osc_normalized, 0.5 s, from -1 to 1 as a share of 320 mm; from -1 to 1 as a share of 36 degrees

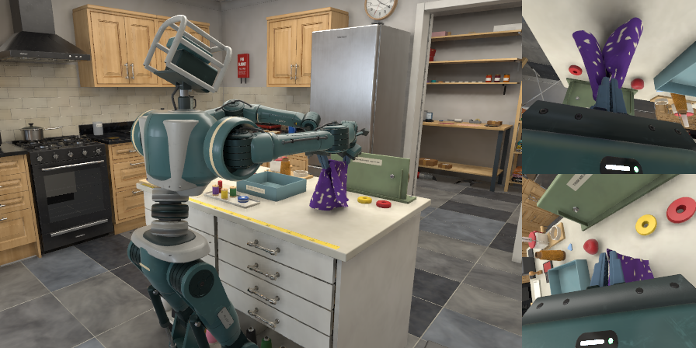R 732 -162 200, 59 34 -73, 0 -91 -42, 5. L 577 -158 203, 51 1 -86, 0 100 1, 2. Base. Camera -635 -983 512, 70 68 -23, 70 -72 0

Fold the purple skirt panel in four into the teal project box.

[0.000, 0.000, 0.000, 0.000, 0.000, 0.000, 0.92, 0.000, 0.000, 0.000, 0.000, 0.000, 0.000, 1.00, 0.005, 0.137, 0.006]
